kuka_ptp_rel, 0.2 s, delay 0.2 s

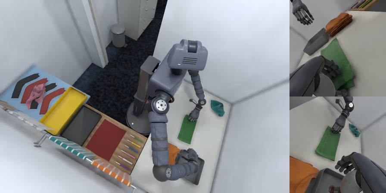R joints 79 58 -116 89 121 -36 -78, 486 -285 963, 8 -10 -99, 11 99 -9, 44, tips 15 17 124, 21 76 125, 4 77 125, -12 77 121, -28 79 109. L joints 22 29 -56 71 89 -43 -79, 426 92 799, 2 -15 -99, -13 98 -15, 43, tips 15 -16 124, 21 -73 126, 4 -74 125, -12 -74 122, -28 -76 110. Torso joints 890. Base. Camera 48 -497 2085, -10 38 -92, 85 51 12

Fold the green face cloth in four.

R: PTP_REL {A1 -0.06, A2 -0.08, A3 0.05, A4 -0.15, A5 0.09, A6 -0.07, A7 -0.09}
R: GRIP(44.4)
L: PTP_REL {A1 -0.17, A2 -0.51, A3 0.51, A4 -0.82, A5 1.07, A6 -0.19, A7 -1.47}
L: GRIP(28.3)
L: SET_index({index_x 0.0, index_y 4.7, index_z 0.1})
L: SET_middle({middle_x 0.0, middle_y 3.2, middle_z 0.1})
L: SET_ring({ring_x 0.0, ring_y 3.4, ring_z 0.0})
L: SET_little({little_x 0.9, little_y 4.6, little_z 0.0})
